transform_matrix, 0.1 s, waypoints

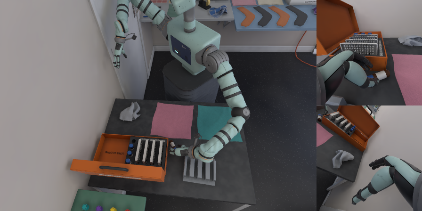R 430 -176 274, 0 0 -100, 86 50 0, 81, tips 13 -10 103, 18 89 104, 3 90 105. L 454 391 42, -12 -68 -73, -97 25 -7, 30, tips 12 -18 104, 18 -60 105, 3 -61 105. Base. Camera 709 720 1010, -29 -52 -80, -82 57 -8
right matrix: -0.502 0.865 0.000 0.430 0.865 0.502 -0.001 -0.176 -0.001 0.000 -1.000 0.274; gripper: 0.081; thumb: 0.013 -0.010 0.103; index: 0.018 0.089 0.104; middle: 0.003 0.090 0.105
left matrix: -0.226 -0.967 -0.120 0.454 -0.694 0.247 -0.676 0.391 0.683 -0.069 -0.727 0.042; gripper: 0.030; thumb: 0.012 -0.018 0.104; index: 0.018 -0.060 0.105; middle: 0.003 -0.061 0.105
base: 0.000 0.000 0.000

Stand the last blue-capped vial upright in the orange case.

right matrix: -0.493 0.870 0.001 0.430 0.870 0.493 0.003 -0.176 0.002 0.003 -1.000 0.274
left matrix: -0.227 -0.967 -0.120 0.454 -0.694 0.247 -0.676 0.390 0.683 -0.070 -0.727 0.038
base: 0.000 0.000 0.001
